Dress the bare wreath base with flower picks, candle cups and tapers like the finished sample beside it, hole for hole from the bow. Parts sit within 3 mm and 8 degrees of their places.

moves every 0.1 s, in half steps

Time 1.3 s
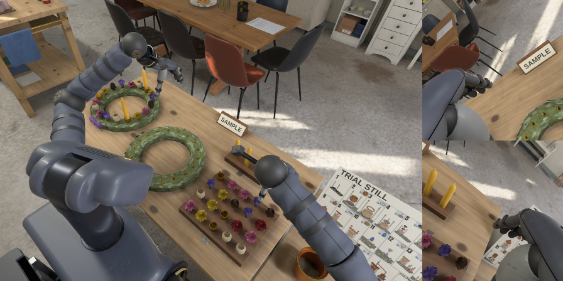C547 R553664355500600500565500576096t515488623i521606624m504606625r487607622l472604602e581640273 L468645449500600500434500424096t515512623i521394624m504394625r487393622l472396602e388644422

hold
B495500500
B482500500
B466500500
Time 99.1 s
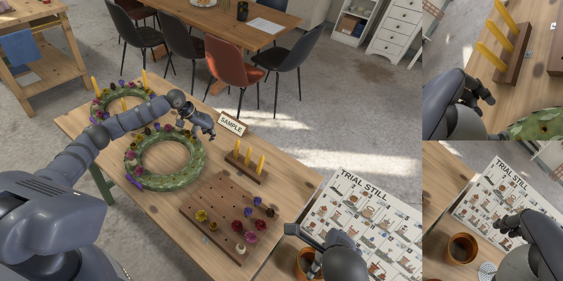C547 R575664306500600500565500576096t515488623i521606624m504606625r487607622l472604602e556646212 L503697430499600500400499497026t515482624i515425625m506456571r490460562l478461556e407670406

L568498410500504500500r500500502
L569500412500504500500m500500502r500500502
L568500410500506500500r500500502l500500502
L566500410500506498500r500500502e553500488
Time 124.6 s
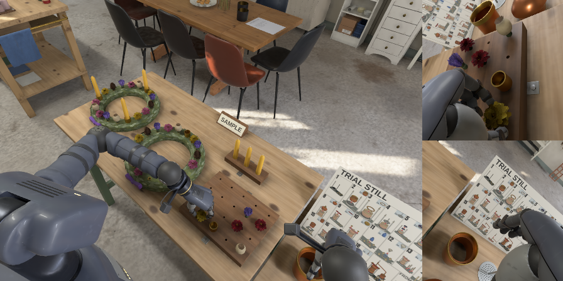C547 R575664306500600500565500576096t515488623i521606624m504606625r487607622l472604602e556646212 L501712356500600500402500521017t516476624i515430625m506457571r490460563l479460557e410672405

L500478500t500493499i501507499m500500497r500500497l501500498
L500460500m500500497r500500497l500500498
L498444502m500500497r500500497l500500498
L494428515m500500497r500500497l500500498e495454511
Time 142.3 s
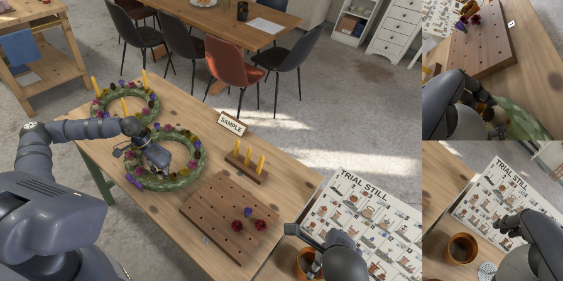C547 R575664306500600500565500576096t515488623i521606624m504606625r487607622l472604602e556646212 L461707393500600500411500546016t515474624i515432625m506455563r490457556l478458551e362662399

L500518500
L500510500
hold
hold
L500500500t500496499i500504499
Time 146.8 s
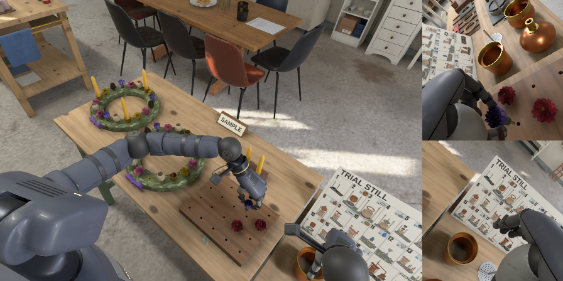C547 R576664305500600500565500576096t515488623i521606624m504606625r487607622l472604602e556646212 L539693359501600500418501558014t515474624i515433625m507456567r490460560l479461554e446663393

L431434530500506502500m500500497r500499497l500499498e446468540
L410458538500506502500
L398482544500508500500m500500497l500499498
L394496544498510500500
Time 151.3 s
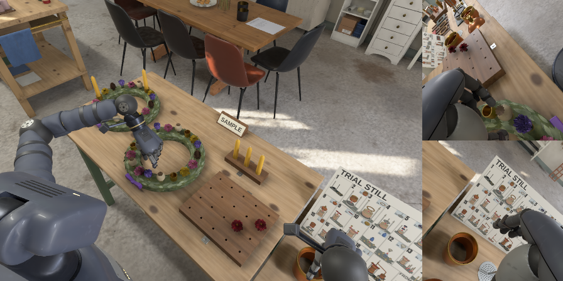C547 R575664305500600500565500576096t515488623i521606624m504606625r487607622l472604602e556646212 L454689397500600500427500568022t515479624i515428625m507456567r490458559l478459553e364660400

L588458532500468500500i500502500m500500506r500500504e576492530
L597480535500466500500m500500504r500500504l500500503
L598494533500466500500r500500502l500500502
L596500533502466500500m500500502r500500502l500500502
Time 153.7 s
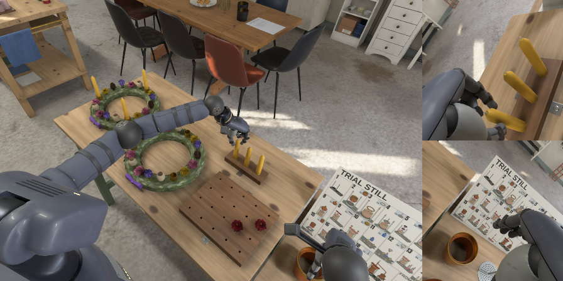C547 R576664306500600500565500576096t515488623i521606624m504606625r487607622l472604602e556646212 L536696427500600500402500482012t515472624i515433625m506457573r490460566l479461559e438658399

Lt500497501i500505500
Li500504500
Lt500495500i500505500
Lt500494500i500505500
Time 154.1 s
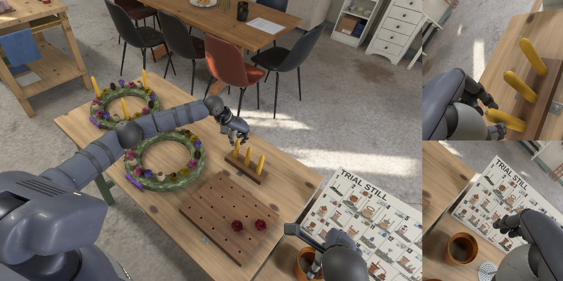C547 R576664306500600500565500576096t515488623i521606624m504606625r487607622l472604602e556646212 L536696427500600500402500482008t515470625i516437625m506457574r490460566l479461559e437658399

Lt500495500i500505500
Lt500498499i500502499
Lt500494498i501506498m500500499r500500499l500500499
Lt501491497i502509497m501500497r500500497l500500497
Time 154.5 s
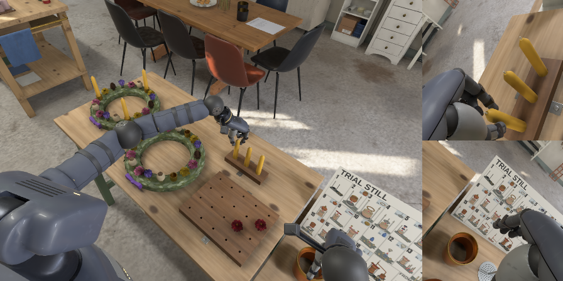C547 R575664306500600500565500576096t515488623i521606624m504606625r487607622l472604602e556646212 L536696427500600500402500482006t515468625i515439625m506457574r490460566l479461559e437658399

L500494500
L500482500t501491497i501509497m500500497r500500497
L500466498m500500497r500500497l501500498
L500450498m500500497l501499498
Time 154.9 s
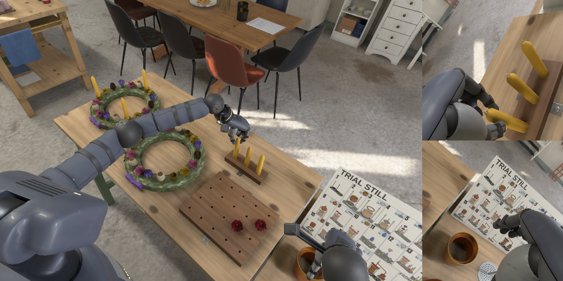C547 R576664306500600500565500576096t515488623i521606624m504606625r487607622l472604602e556646212 L536693427500600500402500482005t515468624i516439625m506456570r490460562l479460556e438657399

L490432501m500500497r500500497l500499498e495460507
L470418503i501508498m500500497r500500497l500500498
L440420505
L412444506m500500497r500499497l500499498
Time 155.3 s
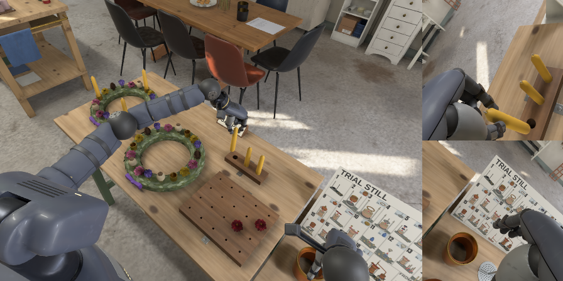C547 R576665305500600500566500576096t515488623i521606624m504606625r487607622l472604602e556646212 L532679428500600500402501482005t515468624i515439625m507456567r490460559l479460554e432650402

L392470508
L384488509
L384496509m500499498r499499499l500499499e390510522
L384502509e391508514
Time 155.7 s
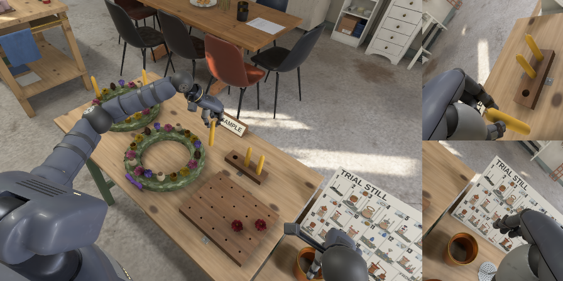C547 R575664306500600500565500576096t515488623i521606624m504606625r487607622l472604602e556646212 L509673429501600501402501482005t515467624i515439626m507456564r490459557l479459552e410651408

L384502507e392508506
L382502507i501509497r500498499e393510498
L382500509e392506490
L384500509e396498484
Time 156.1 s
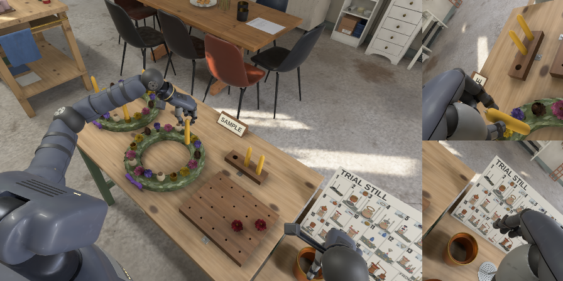C547 R575664306500600500565500576096t515488623i521606624m504606625r487607622l472604602e556646212 L482673431501600501402501482005t515467624i515439625m507455563r490457556l478458551e386653408

L384500509e401502477
L384500509e404500471
L384502509e401492463
L384500509
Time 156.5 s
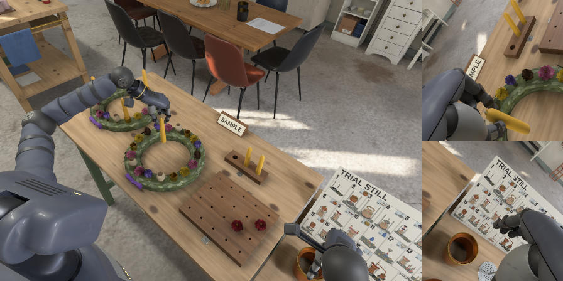C547 R575664306500600500565500576096t515488623i521606624m504606625r487607622l472604602e556646212 L457673432501600500402501482005t515467624i515439625m507455563r490457556l478458551e364652401

L388500509
L392502506
L404504507
L424504505
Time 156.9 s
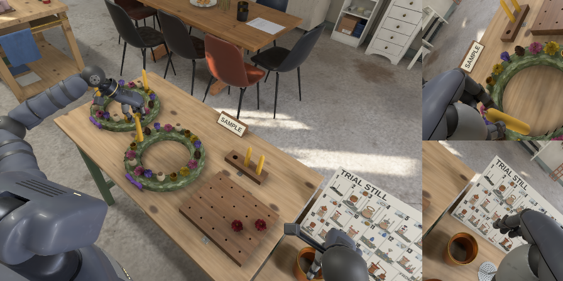C547 R575664306500600500565500576096t515488623i521606624m504606625r487607622l472604602e556646212 L437673434501600500402501482005t515467624i515439625m507455563r490457556l478458551e347650391

L448506504
L468508504
L482506502
L492502501500500502500
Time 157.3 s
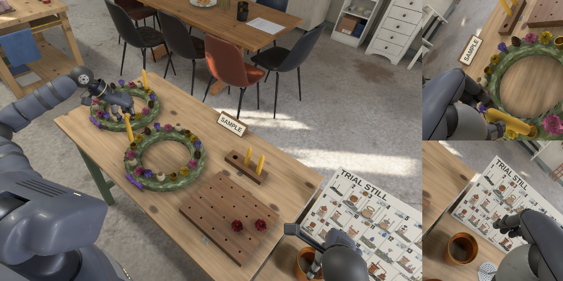C547 R575664306500600500565500576096t515488623i521606624m504606625r487607622l472604602e556646212 L426675434501600500402501482005t515467624i515439625m507455563r490457556l478458551e342648386

hold
L502500500
hold
hold
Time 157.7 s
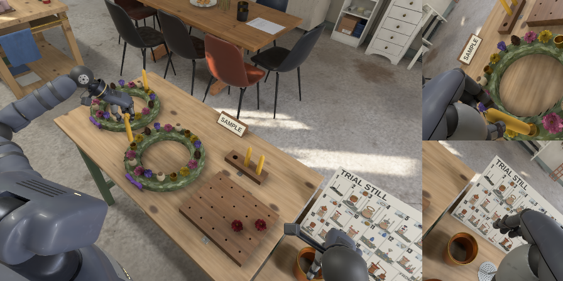C547 R575664306500600500565500576096t515488623i521606624m504606625r487607622l472604602e556646212 L426675434500600500402500482005t515467624i515439625m507455563r490457556l478458551e342648386

L502510500
L504522500
L504532500
L502536500
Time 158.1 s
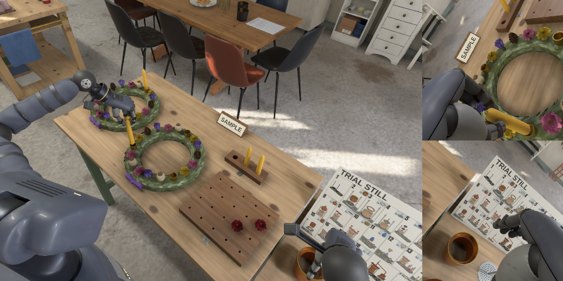C547 R575664306500600500565500576096t515488623i521606624m504606625r487607622l472604602e556646212 L427679434500600500402500482005t515467624i515439625m507455563r490457556l478458551e341648386

L500534500t500492498
L500530500
L500526498
L500522498
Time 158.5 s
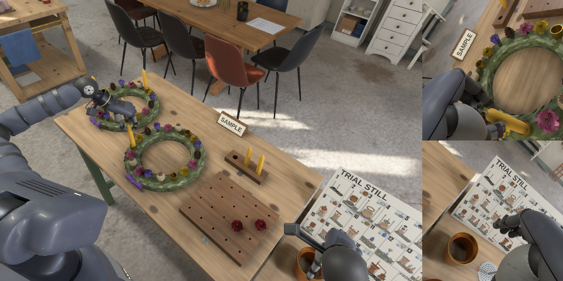C547 R575664306500600500565500576096t515488623i521606624m504606625r487607622l472604602e556646212 L427686434500600500402500482006t515468624i515439625m507455563r490457556l478458551e341648385

L498512500
hold
L500500500
hold
Lt500493498i501507498
Lt500498500i500502500
L500496500t500501500i500499500
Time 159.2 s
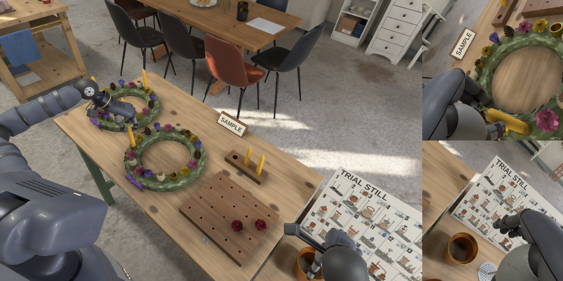C547 R575664306500600500565500576096t515488623i521606624m504606625r487607622l472604602e556646212 L427687434500600500402500482006t515468624i515439625m507455563r490457556l478458551e340648385

L500488500t500502500i500498500
L500476500t500503500i500497500
L500452500t500504500i500496500
L506438499500498500500t500506500i499493500m500501505r500502504l501502503
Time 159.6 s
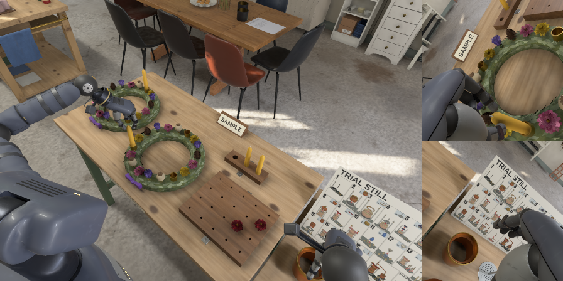C547 R575664306500600500565500576096t515488623i521606624m504606625r487607622l472604602e556646212 L427684434500600500402500482010t515471624i515436626m507455563r490457556l478458551e341648385

L544452493t500505500m500501504l500501503
L583480487500498500500i500496500m500500506r500502507l500502505
L607496486500498500500m500502504r500500504l500501503
L611500486500496500500m500502504r500500502e576516552
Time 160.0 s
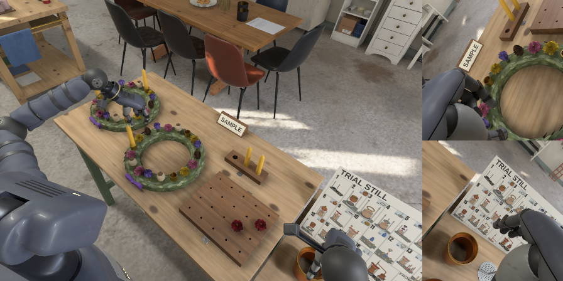C547 R575664306500600500566500576096t515488623i521606624m504606625r487607622l472604602e556646212 L441676432500600500402500480018t515476624i515430626m507457569r490459562l478460556e351651394

L611500484m500501503r500500502l500500502e580510547
L609500482500496500500m499499504e583506543
L609500482m500499502r500500502
L609500484500496500500r500500502l501500501
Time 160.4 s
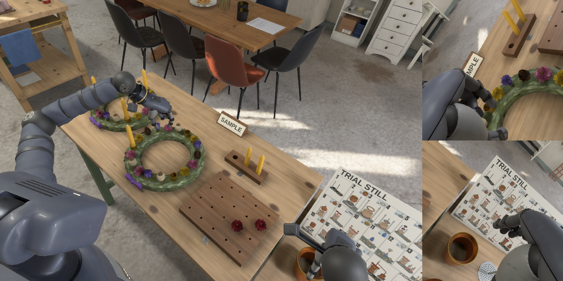C547 R575664305500600500566500576096t515488623i521606624m504606625r487607622l472604602e556646212 L465675429499600500402499478018t515476624i515429626m506457573r490459564l478460558e370653403

L611500484502496498500m500499501l501500501
L609500484502496498500
L609498484l500501501
L609500484500496500500
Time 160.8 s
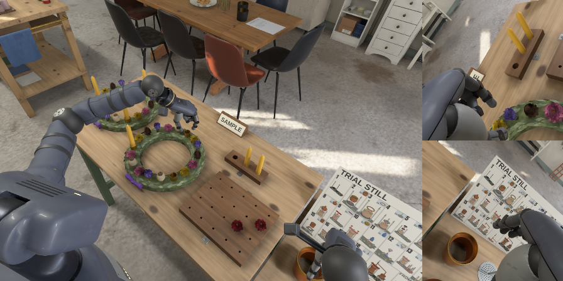C547 R575664306500600500566500576096t515488623i521606624m504606625r487607622l472604602e556646212 L485675426500600500403500476019t515476624i515429626m506457574r490459566l479460559e391654408

L609502482500496500500
L609500482502496500500
L609500484502496498500e599486489
L609498484502496498500e598484481
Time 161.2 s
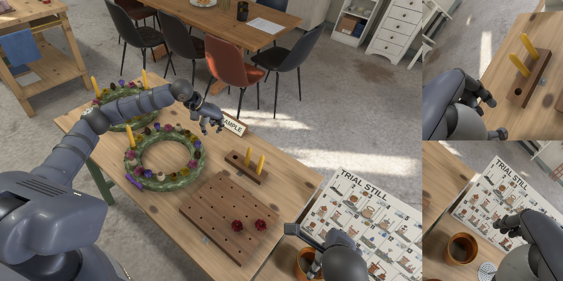C547 R576664306500600500566500576096t515488623i521606624m504606625r487607622l472604602e556646212 L512676422499600500404499473019t515476624i515429626m506456574r490459566l478461560e413652408

L609500484500496498500e602482474
Re500502500 L609504484500496500500
L607510484502496500500
L603518484
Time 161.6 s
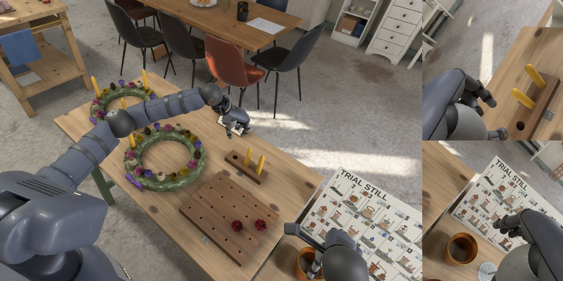C547 R576664306500600500565500576096t515488623i521606624m504606625r487607622l472604602e556646212 L535676419499600500405499470019t515476624i515429626m506456574r490459566l478461560e436648400

L577550489502498498500
L550572494
L522576500500498498500
L506562501i500501500
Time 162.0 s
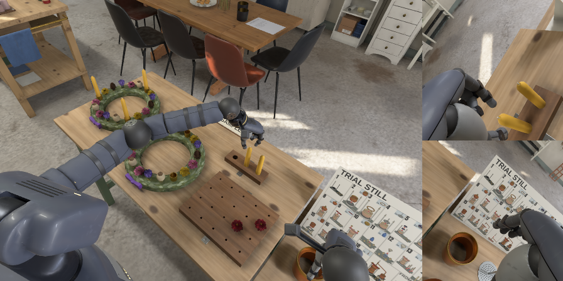C547 R576665305500600500565500576096t515488623i521606624m504606625r487607622l472604602e556646212 L547689417500600500405500469019t515476624i515429626m506456574r490459566l478461560e447653394

L498542502t500495499i500505499m500500499l501500499
L498528500t501497500i500503500m499500500l501500500
L500514500t500496499i500504499m500500499
Lt500500501i499500500m500500501
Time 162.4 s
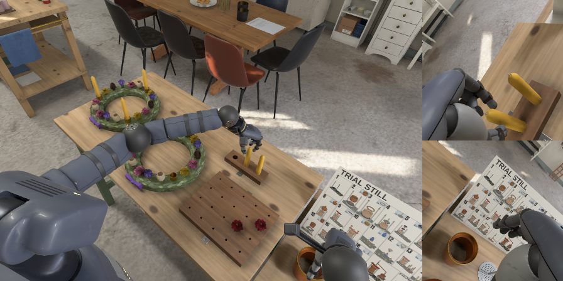C547 R575664306500600500565500576096t515488623i521606624m504606625r487607622l472604602e556646212 L547696417500600500405500469014t515473624i515432625m506457574r490459566l479461559e446657394

Lt500497499i500504499m501500500
Lt500502500i500499500m500500501
Lt500497500i500502500
Li500502501
hold
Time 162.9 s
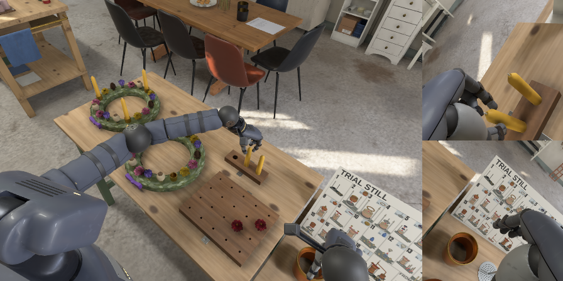C547 R576664306500600500565500576096t515488623i521606624m504606625r487607622l472604602e556646212 L547696417500600500405500469010t515470624i515435625m506457574r490459566l479461559e446657394

Lt500496500i500504500
Lt500496500i500506500
Lt500496500i500506500
Lt500498499i500503499
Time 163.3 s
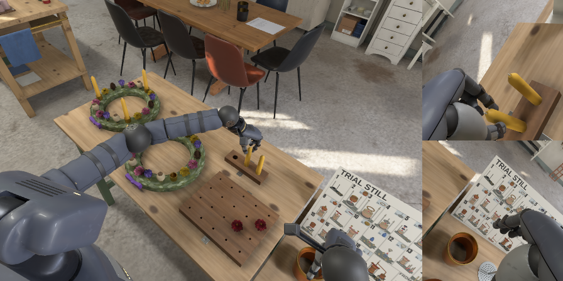C547 R575664306500600500565500576096t515488623i521606624m504606625r487607622l472604602e556646212 L547696417500600500405500469006t515469625i515438626m506457574r490459566l479461559e446657394

L498500500t500493498i501506497m500500497r500500498l500499498
L498498500t501491497i502508497r500500497l500500497
L500490500t501490498m500500497
L500476500i501508498m500500497r500500497l501500497
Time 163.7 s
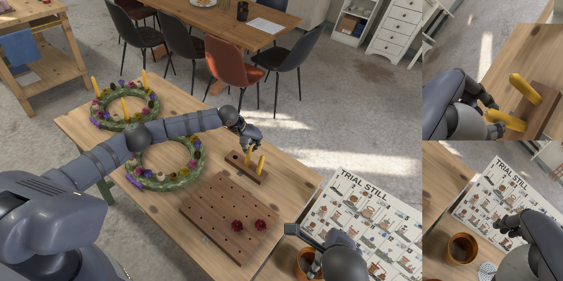C547 R575664306500600500565500576096t515488623i521606624m504606625r487607622l472604602e556646212 L547694417500600500405500469005t515468624i516439625m506456571r490459563l479461557e446656394

L500460498t501492498m500500497r500500497
L498446498m500500497l501499498
L485428496500502500500m500500497r500500497l500500498
L467420492
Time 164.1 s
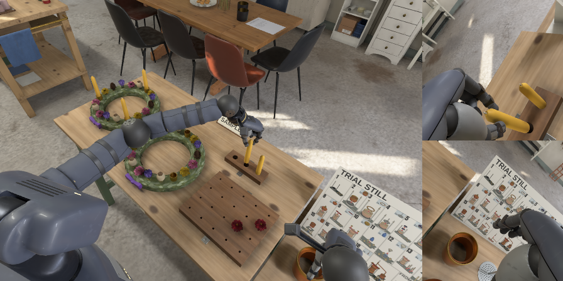C547 R576664306500600500565500576096t515488623i521606624m504606625r487607622l472604602e556646212 L546684417500600500405500469005t515468624i516439625m506456568r490459560l479460554e446651394

L440430485500504500500m500500497r500499497l500500498e444476539
L415452477e419488547
L398476473500504502500m500500497l500499499e405500549
L394490472498506502500r499499498l500499499
